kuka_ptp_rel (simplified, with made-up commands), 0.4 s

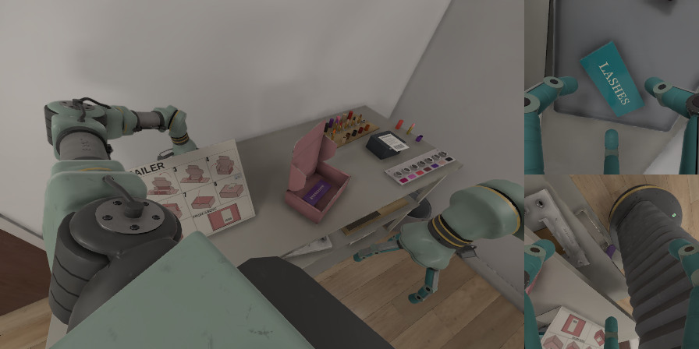R joints 103 23 -119 109 -89 67 50, 409 -55 174, -18 16 -97, -98 -12 17, 135, tips 0 -75 146, 66 38 147, -66 37 147. L joints 53 86 -82 73 -104 72 82, 321 675 65, 0 1 -100, -45 89 1, 83, tips 0 49 147, 43 -25 147, -43 -25 147. Torso joints 436. Base. Head 42 47. Camera 84 56 670, 50 46 -74, 67 -74 0

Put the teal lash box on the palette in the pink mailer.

R: PTP_REL {A1 -0.02, A2 -0.02, A3 0.00, A4 -0.06, A5 0.02, A6 0.02, A7 -0.05}
R: GRIP(134.7)
L: PTP_REL {A1 -2.02, A2 -2.20, A3 -1.03, A4 -0.09, A5 -1.87, A6 -3.15, A7 3.73}
L: GRIP(74.1)
L: SET_thumb({thumb_x 0.0, thumb_y -2.3, thumb_z -0.5})
L: SET_index({index_x -3.0, index_y 1.9, index_z -0.5})
L: SET_middle({middle_x 3.5, middle_y 2.5, middle_z -0.3})
